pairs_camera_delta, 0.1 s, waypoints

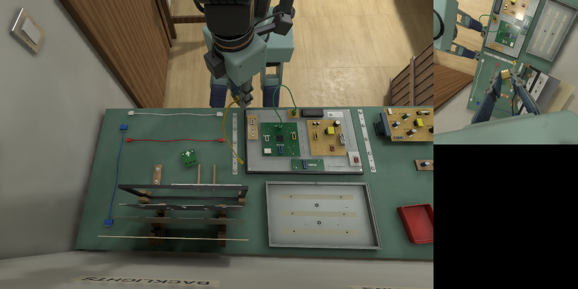R 53 -111 520, 16 30 94, 55 77 -34, 23. Base. Camera 880, -5 -36 -93

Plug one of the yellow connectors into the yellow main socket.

position x=-1 y=+0 z=+0 rotation rx=+0.0 ry=-0.3 rz=-0.3 grip=-9 | base forward=+7 left=+28 turn_left=-0.1
